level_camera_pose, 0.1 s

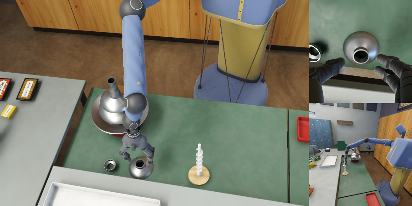R -217 1474 739, -1 98 -20, 100 -1 -9, 70, tips 0 -47 177, 15 45 178, -15 45 178. Base. Camera 1560, -8 81 58, 100 10 0
R446868435499598480600499491070t500500500i500500500m500500500 B500500500

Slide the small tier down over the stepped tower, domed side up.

R446870435499598480600499491068t500502500i500499500m500498500
